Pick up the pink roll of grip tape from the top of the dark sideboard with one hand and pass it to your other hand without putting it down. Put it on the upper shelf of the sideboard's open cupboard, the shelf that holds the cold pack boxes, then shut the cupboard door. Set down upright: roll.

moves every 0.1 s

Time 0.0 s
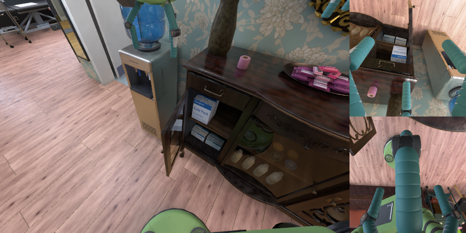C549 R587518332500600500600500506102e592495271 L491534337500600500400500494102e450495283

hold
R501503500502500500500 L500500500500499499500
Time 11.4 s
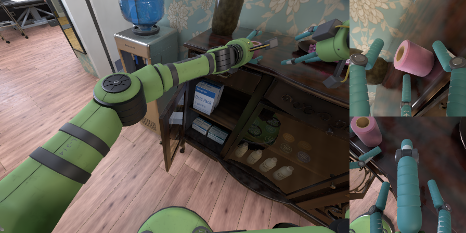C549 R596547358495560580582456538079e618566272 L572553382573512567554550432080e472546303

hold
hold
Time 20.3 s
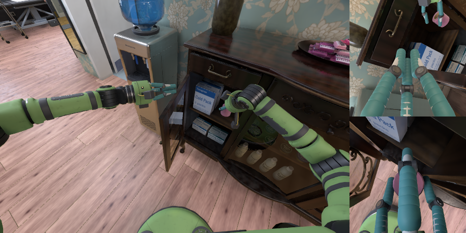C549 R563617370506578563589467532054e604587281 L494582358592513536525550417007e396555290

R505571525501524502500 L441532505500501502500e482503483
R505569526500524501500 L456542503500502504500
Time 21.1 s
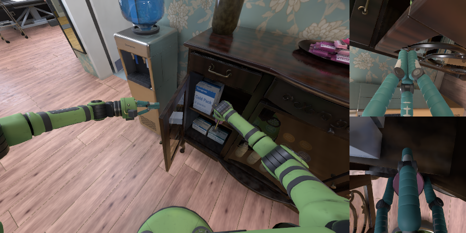C549 R570653388528579555595469496054e580599290 L480604358593520532517553417002e394562286

R528515539
R526510535
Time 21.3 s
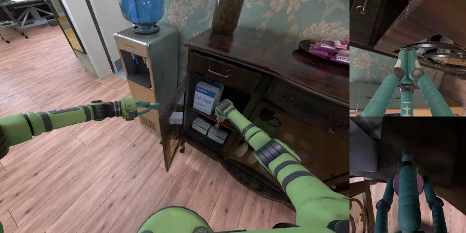C549 R574656393528579555595469495054e575597295 L480605358593521532517553417002e394562286

R521507528
R514503519
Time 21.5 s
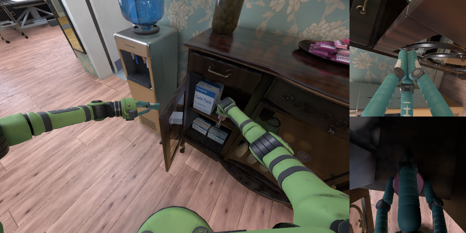C549 R577657398528579555595469495054e571593299 L480605358593521532517553417002e394562286

R508500511
hold
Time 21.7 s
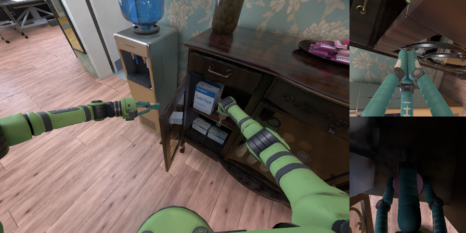C549 R578657399528578555595469495054e568591301 L480605358593521532517553417002e394562286

hold
hold
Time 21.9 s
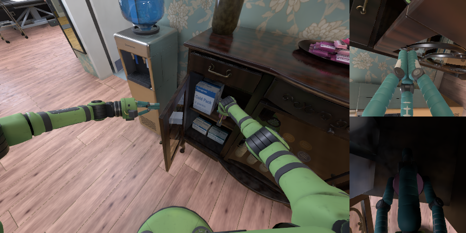C549 R579657399528578555595469495054e568591302 L480605358593521532517553417002e394562286

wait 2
R500501500
R500504500
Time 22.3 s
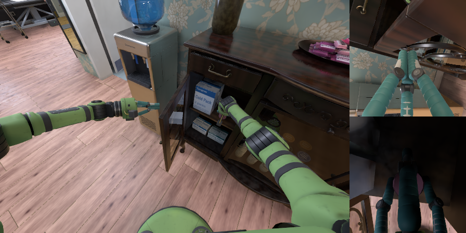C549 R579657400528578555595469495054e567590302 L480605358593521532517553417002e394562286

R500506500
R500507500
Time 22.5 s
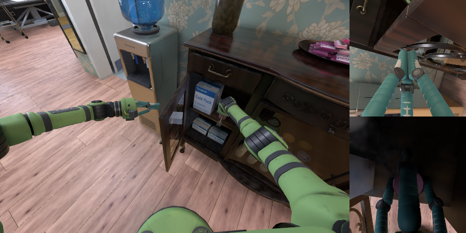C549 R579658400528578555595469495054e567590302 L480605358593521532517553417002e394562286

R500508500
R500508500
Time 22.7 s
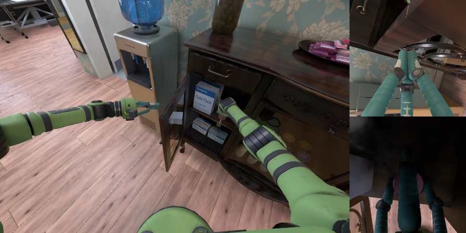C549 R579659400528578555595469495054e566590302 L480605358593521532517553417002e394562286

R500508500
R500508500
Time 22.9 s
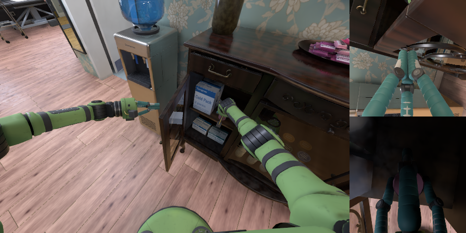C549 R579660400528578555595469495054e564589303 L480605358593521532517553417002e394562287

R500500500
hold
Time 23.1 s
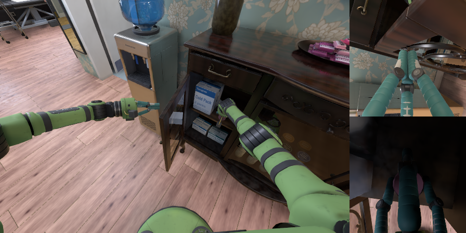C549 R579660400528578556595469495054e563589304 L480605358593521532517553417002e394562287

hold
hold
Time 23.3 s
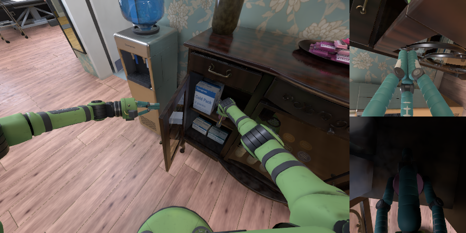C549 R579660400528578555595469495054e564589303 L480605358593521532517553417002e393562286

hold
hold
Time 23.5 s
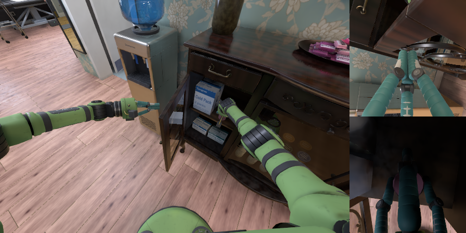C549 R579660400528578555595469495054e564589303 L480605358593521532517553417002e394562287

R500500500500500500510
R500500500500500500505
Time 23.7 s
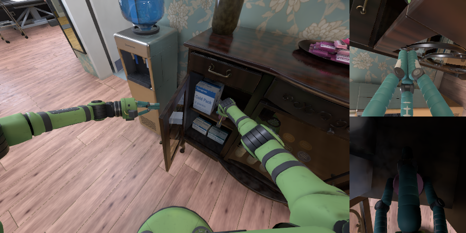C549 R579660400528578555595469495063e564589303 L480605358593521532517553417002e394562286

R499500500500500500512
hold
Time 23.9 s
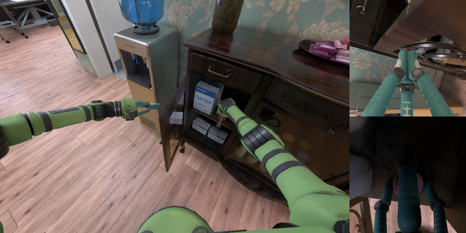C549 R579660400528578555595469495060e564589303 L480605358593521532517553417002e394562286

hold
hold
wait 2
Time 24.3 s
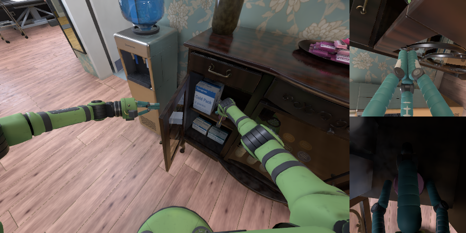C549 R579660400528578555595469495070e564589303 L480605358593521532517553417002e394562286

R499499500
R498497497
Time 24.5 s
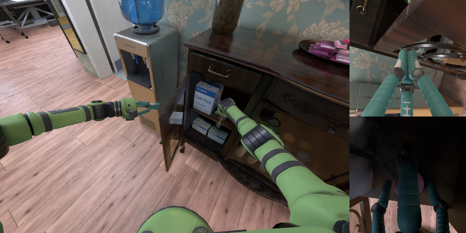C549 R579660400528578555595469495070e564589303 L480605358593521532517553417002e394562286

R495493492
R491489483
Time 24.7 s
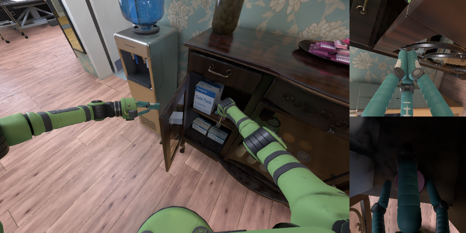C549 R578659399528579555595469495070e566591302 L480605358593521532517553417002e394562286

R485484475
R480482465
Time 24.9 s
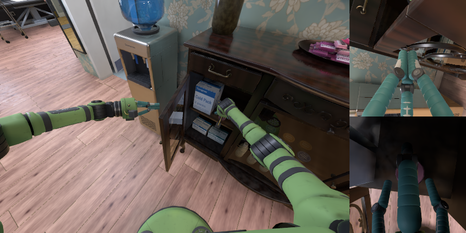C549 R575656395528578555595469495070e571594298 L480605358593521531516553417002e394562286

R476482457
R477485447
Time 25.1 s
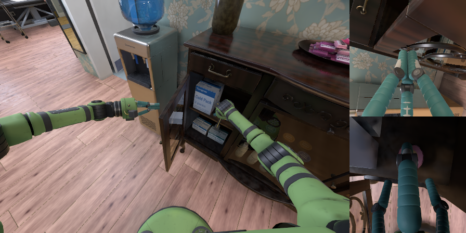C549 R573654390528578555595469495070e577598293 L480605358593521531516553417002e394562286

R481490440
R488494434
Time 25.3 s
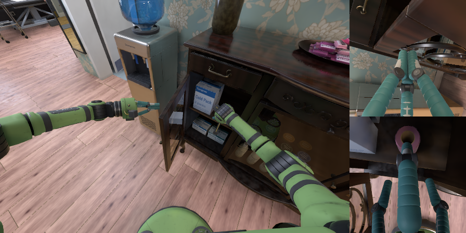C549 R569652379528578555595469495070e582601287 L480605358593521531516553417002e394562286

R494498431e538510457
R497499429
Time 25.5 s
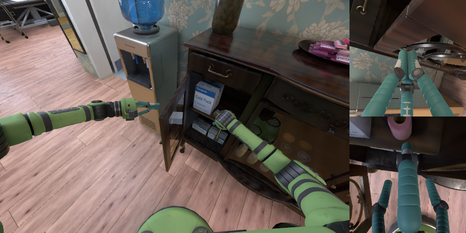C549 R568651369528578556595469495070e588603280 L480605358593521531516553417002e394562287

R499501428
R499501427
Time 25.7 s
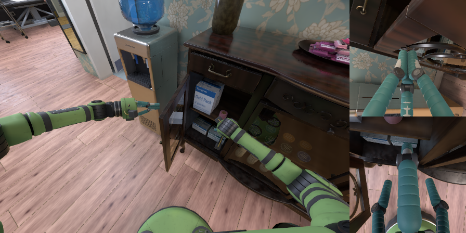C549 R567651361528578556595469495070e594604274 L480605358593521531516553417002e394562286

R500501428
R500501430
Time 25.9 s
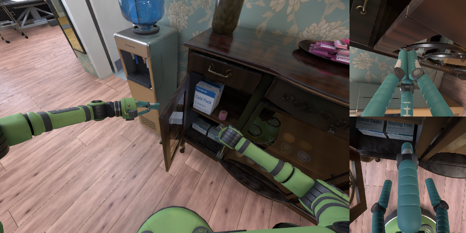C549 R567651350528578556595469495070e599604267 L480605358593521531516553417002e394562286

R500501434
R500501445
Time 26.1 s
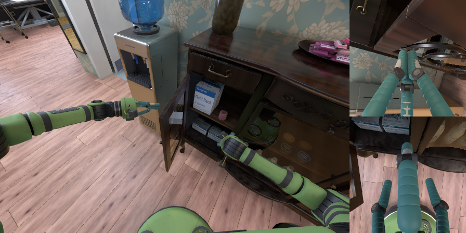C549 R567651339528578556595469495070e603603260 L480605358593521531516553417002e394562287

R500500458
R501500475
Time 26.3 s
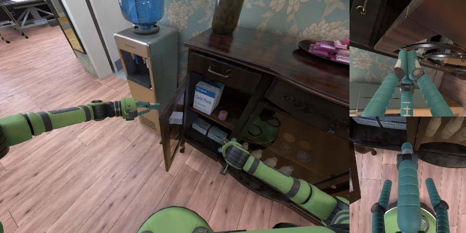C549 R567651331528578556595469495070e605602256 L480605358593521532517553417002e394562287

R501501487
hold
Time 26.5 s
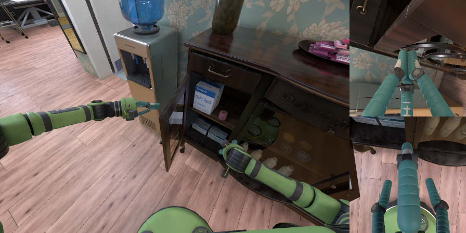C549 R567651329528578556595469495070e606602254 L480605358593521532517553417002e394562287

R500501498
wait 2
L504500498
